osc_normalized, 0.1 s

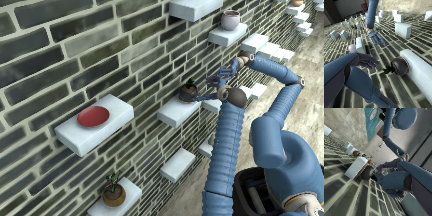R 372 -474 1096, 99 -7 -12, 7 100 3, 0, tips 35 90 107, 30 118 142, 6 30 68, -9 28 62. L 505 -206 1182, 62 -62 -47, 68 73 -6, 116, tips 15 27 139, 23 -111 142, 5 -111 142, -11 -112 138. Camera 782 659 1836, -9 -76 -64, -99 11 1

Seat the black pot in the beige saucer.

done
